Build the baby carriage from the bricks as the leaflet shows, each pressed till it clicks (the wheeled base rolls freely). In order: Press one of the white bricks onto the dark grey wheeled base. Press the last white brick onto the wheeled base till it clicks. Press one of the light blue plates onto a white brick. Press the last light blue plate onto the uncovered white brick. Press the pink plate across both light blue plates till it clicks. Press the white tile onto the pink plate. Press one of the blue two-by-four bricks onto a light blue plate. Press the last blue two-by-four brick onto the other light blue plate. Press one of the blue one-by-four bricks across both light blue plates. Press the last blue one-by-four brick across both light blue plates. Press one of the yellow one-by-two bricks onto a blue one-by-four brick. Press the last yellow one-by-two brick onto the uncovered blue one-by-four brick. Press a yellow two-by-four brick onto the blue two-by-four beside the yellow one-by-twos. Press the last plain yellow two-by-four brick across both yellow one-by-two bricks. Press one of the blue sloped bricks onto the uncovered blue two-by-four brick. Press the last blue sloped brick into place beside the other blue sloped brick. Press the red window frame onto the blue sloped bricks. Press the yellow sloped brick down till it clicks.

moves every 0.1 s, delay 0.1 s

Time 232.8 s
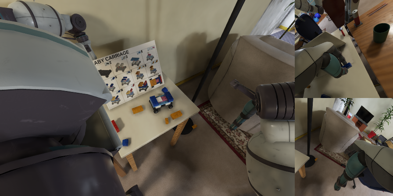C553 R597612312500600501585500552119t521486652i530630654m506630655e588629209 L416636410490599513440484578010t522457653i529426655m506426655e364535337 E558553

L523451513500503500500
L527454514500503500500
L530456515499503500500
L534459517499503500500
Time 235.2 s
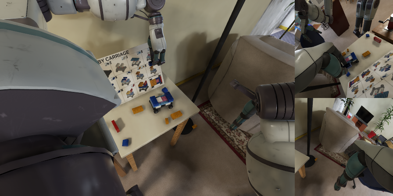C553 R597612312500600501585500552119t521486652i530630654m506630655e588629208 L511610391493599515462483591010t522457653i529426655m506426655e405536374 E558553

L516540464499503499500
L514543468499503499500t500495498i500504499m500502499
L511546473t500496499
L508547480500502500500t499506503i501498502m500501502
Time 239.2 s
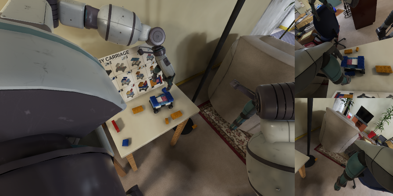C553 R597612312500600501585500552119t521486652i530630654m506630655e588629208 L521640380486599498421489560046t522487653i522396655m509445592e410541377 E558553

L501508508497483500500t499502500i499499500m500500501
L501509507497482499500
L500511506497482499500t500503500
L499511505497483499500t500501500
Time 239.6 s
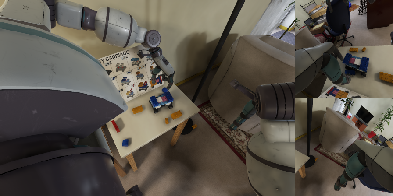C553 R597612312500600501585500552119t521486652i530630654m506630655e588629208 L521643382487599490408492539047t521488653i521396655m508445593e408540376 E558553

L500511504497483499500
L500512503497483498500
L500512503497483498500
L499512503497482498500
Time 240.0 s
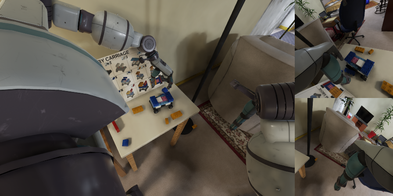C553 R597612312500600501585500552119t521486652i530630654m506630655e588629208 L521648384492598483401494515047t521488653i521396655m508445593e406540375 E558553

L499512502497482498500
L499512502497483498500
L499513501498483498500
L499513501498482497500
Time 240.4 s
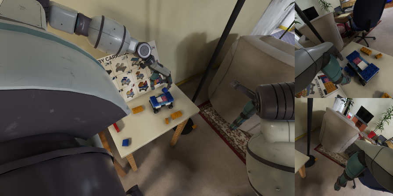C553 R597612312500600501585500552119t521486652i530630654m506630655e588629208 L521653385499597477401496490047t521488653i521396655m508445593e404539374 E558553

L499513501498482497500
L498513501498484497500
L499514500498487498500
L499514500499491499500
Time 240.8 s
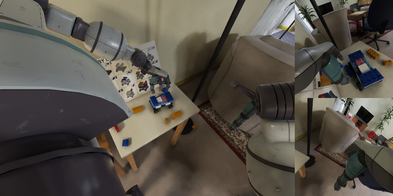C553 R597612312500600501585500552119t521486652i530630654m506630655e588629208 L521659385508596474406499466047t521488653i521396655m508445593e403539373 E558553

L500509500500495499500
hold
hold
hold
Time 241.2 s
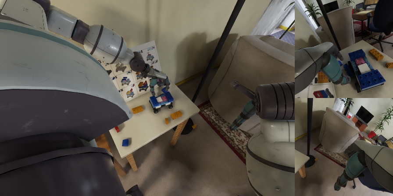C553 R597612312500600501585500552119t521486652i530630654m506630655e588629208 L521662385511596474408500460047t521488653i521396655m508445593e403540373 E558553

L501507499
L502513497
L502516497500502501500
L501515498
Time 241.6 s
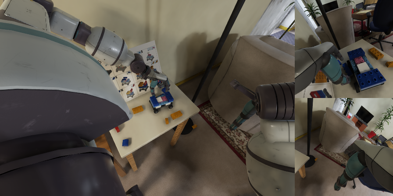C553 R597612312500600501585500552119t521486652i530630654m506630655e588629208 L522665384511596475408500461047t521488653i521396655m508445593e405541374 E558553

L501512498500502500500
L501510498
L501506499501498500500
L500504499500495500500
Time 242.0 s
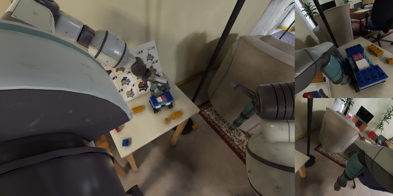C553 R597612312500600501585500552119t521486652i530630654m506630655e588629208 L522670383510596474407500463047t521488653i521396655m508445593e407544375 E558553

L500502499500493500500
L499501499500491500500
L500500499500491500500
L500500500500494500500
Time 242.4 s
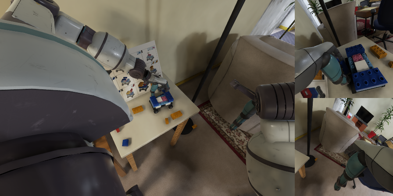C553 R597612312500600501585500552119t521486652i530630654m506630655e588629208 L522671383513596476412500453047t521488653i521396655m508445593e407544375 E558553

hold
Lt501500500
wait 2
Lt500499500
Lt500496500i500503500
Lt499495500i500505500
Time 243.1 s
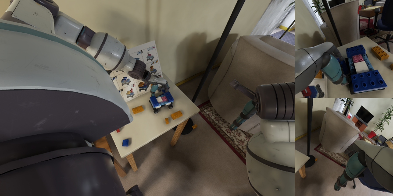C553 R597612312500600501585500552119t521486652i530630654m506630655e588629208 L522671383513596476414499450047t522488653i521396655m508445593e407544375 E558553

Lt499495500
Lt499496500i500505500
Lt500496500i500505500
Lt500501500i500501500
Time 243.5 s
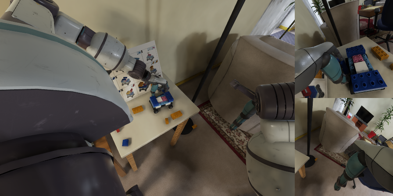C553 R597612312500600501585500552119t521486652i530630654m506630655e588629208 L522671383513596476414499450040t521484653i521401655m508445593e407544375 E558553

Lt501493499i501506499m500500499
Lt501486499i502513499m500501496
Lt501480498i502518498
Lm500500496
Lt501480497i502520497m500500496
